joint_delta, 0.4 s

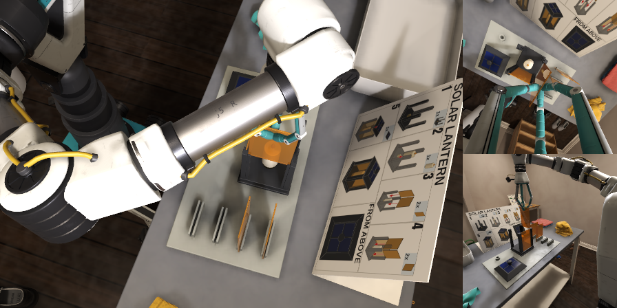R joints 120 28 -94 78 -72 102 -47, 573 -71 290, 1 -3 -100, 13 -99 3, 0, tips 0 -7 199, 4 3 198, -4 3 199. Torso joints 274. Camera 644 -431 1027, -15 36 -92, 91 40 1

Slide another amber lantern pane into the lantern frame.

R471513492532481469513522t500518493i478487489m522486489
